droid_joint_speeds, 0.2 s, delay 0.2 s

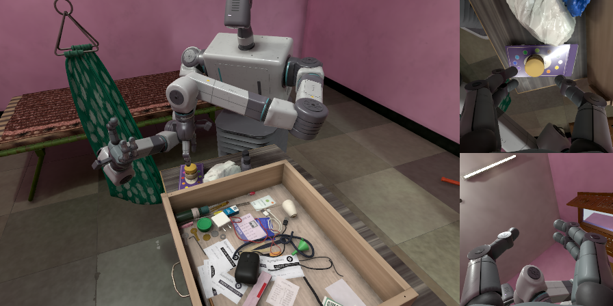R joints 57 -4 7 72 140 -66 84, 773 -111 307, 18 47 86, 36 79 -50, 56, tips 0 -37 146, 12 36 146, -12 36 147. L joints 104 16 -76 102 89 -101 -70, 580 -40 122, -1 -3 -100, 91 42 -2, 60, tips 0 39 145, 12 -38 147, -12 -38 147. Torso joints 107. Camera 1211 411 673, -74 -34 -58, -41 91 -3

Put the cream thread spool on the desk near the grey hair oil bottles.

[0.00, 0.00, 0.00, 0.01, 0.00, 0.01, 0.01, 0.55, 0.000, 0.000, 0.000, 0.000, 0.000, 0.000, 0.000, 0.000, 0.000, 0.24, 0.58, -0.13, 0.24, 0.29, -0.05, -0.05, 0.47, 0.000, 0.009, 0.000, 0.000, -0.009, 0.000, 0.000, -0.013, 0.000, -0.002]
